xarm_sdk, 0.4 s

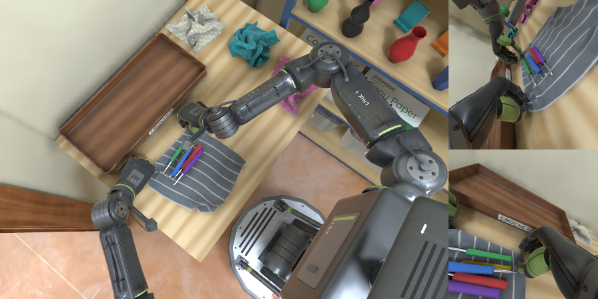R 556 -88 25, 4 17 -99, 98 -22 0, 28, tips 15 25 124, 21 68 126, 4 68 125, -12 69 122, -28 71 109. L 579 102 21, 31 -7 -95, -6 99 -9, 0, tips 16 -42 123, 22 -55 125, 4 -54 125, -13 -50 122, -28 -52 110. Base. Camera 295 96 933, 14 -21 -97, -81 -59 1
right.set_servo_cartesian([555.8, -88.3, 25.1, 179.9, -9.8, 77.6])
right.set_gripper_position(249)
right.move_thumb(15.1, 25.2, 124.5)
right.move_index(21.1, 68.2, 125.6)
right.move_middle(3.8, 68.3, 125.2)
right.move_ring(-12.2, 69.0, 121.8)
right.move_little(-27.9, 71.1, 109.1)
left.set_servo_cartesian([579.3, 102.3, 21.4, -174.5, 17.8, -175.1])
left.set_gripper_position(0)
left.move_thumb(16.0, -42.3, 122.7)
left.move_index(21.6, -55.4, 125.1)
left.move_middle(3.6, -54.3, 124.9)
left.move_ring(-12.9, -50.1, 121.9)
left.move_little(-27.8, -51.5, 109.6)
base.move(0.0, 0.0, 0.0)

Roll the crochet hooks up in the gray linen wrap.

right.set_servo_cartesian([555.7, -87.2, 18.4, 179.8, -9.8, 77.7])
right.set_gripper_position(248)
right.move_thumb(14.5, 24.6, 124.5)
right.move_index(21.1, 68.1, 125.6)
right.move_middle(3.8, 69.1, 125.2)
right.move_ring(-12.0, 69.4, 121.8)
right.move_little(-28.0, 70.9, 109.1)
left.set_servo_cartesian([579.3, 102.5, 21.7, -174.5, 17.8, -175.1])
left.set_gripper_position(2)
left.move_thumb(16.0, -50.2, 119.5)
left.move_index(20.8, -48.2, 122.3)
left.move_middle(4.0, -51.3, 123.6)
left.move_little(-27.7, -51.5, 109.6)
base.move(0.1, 0.0, 0.0)
